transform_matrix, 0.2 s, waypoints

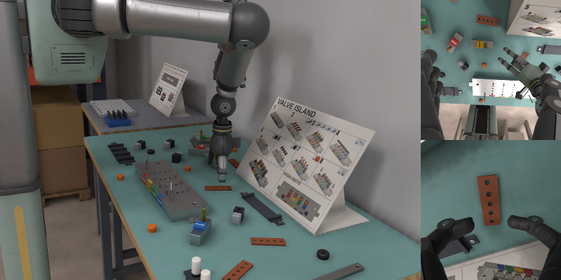R 456 -168 40, 0 0 -100, 35 94 0, 39, tips 0 -29 129, 23 102 129, 0 27 130, -23 103 129. L 559 -20 320, 0 0 -100, 0 -100 0, 126, tips 0 76 145, 23 -74 147, 0 -74 147, -23 -74 147. Base. Camera -54 -1141 534, 41 85 -32, 90 -42 4
right matrix: -0.937 0.348 0.002 0.456 0.348 0.937 0.000 -0.168 -0.002 0.000 -1.000 0.040; gripper: 0.039; thumb: 0.000 -0.029 0.129; index: 0.023 0.102 0.129; middle: 0.000 0.027 0.130; ring: -0.023 0.103 0.129
left matrix: 1.000 0.000 -0.002 0.559 0.000 -1.000 0.002 -0.020 -0.002 -0.002 -1.000 0.320; gripper: 0.126; thumb: 0.000 0.076 0.145; index: 0.023 -0.074 0.147; middle: 0.000 -0.074 0.147; ring: -0.023 -0.074 0.147
base: 0.000 0.000 0.000

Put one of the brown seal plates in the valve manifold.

right matrix: -0.940 0.340 0.001 0.453 0.340 0.940 0.000 -0.168 0.000 0.001 -1.000 0.020; middle: 0.000 0.028 0.131; ring: -0.023 0.102 0.129
left matrix: 1.000 -0.001 -0.001 0.559 -0.001 -1.000 0.001 -0.020 -0.001 -0.001 -1.000 0.319
